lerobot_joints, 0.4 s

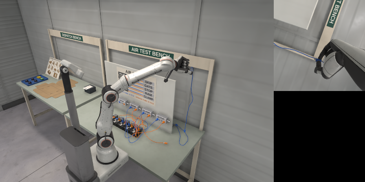R joints 35 4 68 27 53 -131, 684 -320 1528, 66 -65 -37, 70 71 0, 0, tips 25 51 155, 26 79 157, 9 64 89, -14 62 79, -32 60 72. Torso joints 547. Base. Camera -580 -872 2063, 67 58 -46, 65 -76 -2
{"j1.pos": 34.6, "j2.pos": 4.3, "j3.pos": 68.0, "j4.pos": 26.7, "j5.pos": 52.9, "j6.pos": -131.2, "grip.pos": 0, "thumb_x.pos": 25.5, "thumb_y.pos": 50.5, "thumb_z.pos": 154.5, "index_x.pos": 25.9, "index_y.pos": 79.5, "index_z.pos": 156.9, "middle_x.pos": 9.3, "middle_y.pos": 63.6, "middle_z.pos": 88.7, "ring_x.pos": -14.2, "ring_y.pos": 61.8, "ring_z.pos": 79.0, "little_x.pos": -31.7, "little_y.pos": 59.9, "little_z.pos": 71.7, "t1.pos": 547.5, "forward.pos": 0.0, "left.pos": 0.0, "turn_left.pos": 0.0}

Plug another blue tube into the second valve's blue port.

{"j1.pos": 34.6, "j2.pos": 4.3, "j3.pos": 68.0, "j4.pos": 26.7, "j5.pos": 52.9, "j6.pos": -131.2, "grip.pos": 0, "thumb_x.pos": 25.8, "thumb_y.pos": 59.6, "thumb_z.pos": 150.5, "index_x.pos": 27.7, "index_y.pos": 70.5, "index_z.pos": 152.0, "middle_x.pos": 9.3, "middle_y.pos": 63.6, "middle_z.pos": 88.8, "ring_x.pos": -14.3, "ring_y.pos": 61.9, "ring_z.pos": 78.9, "little_x.pos": -31.1, "little_y.pos": 59.9, "little_z.pos": 71.9, "t1.pos": 547.5, "forward.pos": 0.1, "left.pos": -0.2, "turn_left.pos": 0.0}
